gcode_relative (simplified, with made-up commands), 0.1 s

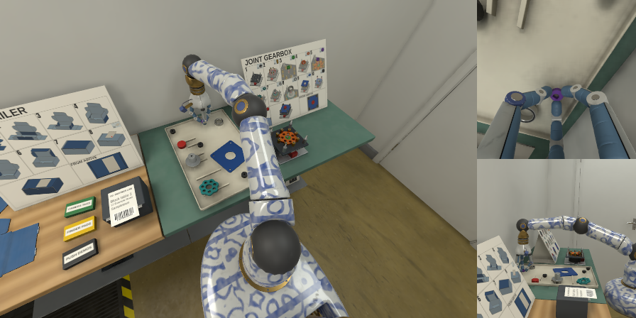R 683 -40 21, 0 0 -100, 100 -9 0, 18, tips 0 -17 147, 15 9 146, -15 9 146. Base. Camera 7 118 613, 54 -27 -80, -45 -89 0

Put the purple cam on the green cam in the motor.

G91 G1 X-0.2 Y-0.4 Z4.7 A0.0 B0.0 C0.0 S3.4
